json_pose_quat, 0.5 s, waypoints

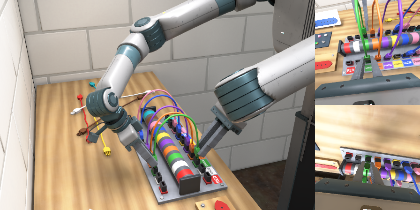R 567 -98 69, -51 9 -85, -15 -99 -1, 23. L 403 -73 69, 63 -9 -77, -15 -99 0, 23. Base. Camera 918 683 710, -38 -80 -46, -90 43 -1
{"right": {"position": [0.567, -0.098, 0.069], "rotation": [0.024, -0.960, 0.072, 0.268], "gripper": 0.023}, "left": {"position": [0.403, -0.073, 0.069], "rotation": [0.024, 0.939, -0.072, 0.335], "gripper": 0.023}, "base": [0.000, 0.000, 0.000]}

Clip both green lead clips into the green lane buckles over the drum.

{"right": {"position": [0.568, -0.097, 0.064], "rotation": [0.021, -0.959, 0.073, 0.273], "gripper": 0.000}, "left": {"position": [0.402, -0.073, 0.066], "rotation": [0.026, 0.938, -0.072, 0.338], "gripper": 0.000}, "base": [0.000, 0.000, 0.001]}
